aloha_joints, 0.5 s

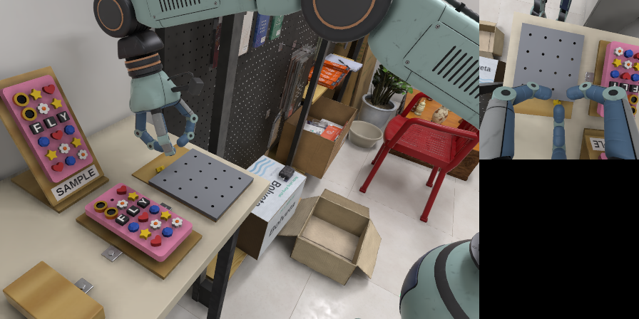R joints -24 58 48 1 92 -62, 504 249 71, -41 -11 -91, 3 99 -13, 26, tips 0 -21 133, 18 11 133, -18 10 133. Torso joints 277. Base. Camera 71 549 464, 52 -60 -60, -67 -73 15
[-0.418, 1.011, 0.830, 0.014, 1.608, -1.090, 0.18, 0.000, -0.021, 0.133, 0.018, 0.011, 0.133, -0.018, 0.010, 0.133, 0.277, 0.000, 0.000, 0.000]

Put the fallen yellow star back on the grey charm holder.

[-0.411, 1.040, 0.777, 0.026, 1.621, -1.290, 0.18, 0.000, -0.020, 0.133, 0.018, 0.011, 0.133, -0.018, 0.011, 0.133, 0.277, 0.000, 0.000, 0.000]
